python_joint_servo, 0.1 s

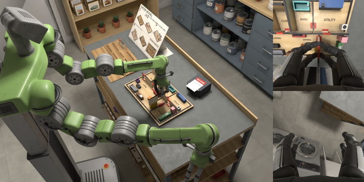R joints 26 53 40 15 129 137 62, 624 -466 298, 0 0 -100, 76 64 0, 126, tips 18 -74 147, 18 74 147, -18 74 147, -18 -74 147. L joints -6 26 60 3 35 -108 149, 628 139 133, 0 0 -100, 31 -95 0, 0, tips 19 8 146, 18 -8 146, -18 -8 146, -18 9 146. Torso joints 788. Base. Camera 349 -935 1353, 8 68 -73, 97 -22 -10
right.servo_j([0.462, 0.920, 0.695, 0.258, 2.247, 2.385, 1.083])
right.gripper.move(0.126)
right.move_thumb(0.018, -0.074, 0.147)
right.move_index(0.018, 0.074, 0.147)
right.move_middle(-0.018, 0.074, 0.147)
right.move_ring(-0.018, -0.074, 0.147)
left.servo_j([-0.104, 0.455, 1.048, 0.050, 0.603, -1.886, 2.598])
left.gripper.move(0.000)
left.move_thumb(0.019, 0.008, 0.146)
left.move_index(0.018, -0.008, 0.146)
left.move_middle(-0.018, -0.008, 0.146)
left.move_ring(-0.018, 0.009, 0.146)
torso.move(0.788)
base.move(0.000, 0.000, 0.000)

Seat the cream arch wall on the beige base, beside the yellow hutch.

right.servo_j([0.461, 0.920, 0.695, 0.258, 2.247, 2.384, 1.084])
left.servo_j([-0.102, 0.457, 1.034, 0.054, 0.597, -1.873, 2.590])
left.move_thumb(0.019, -0.006, 0.139)
left.move_index(0.017, 0.010, 0.137)
left.move_middle(-0.019, 0.011, 0.137)
left.move_ring(-0.019, -0.011, 0.136)
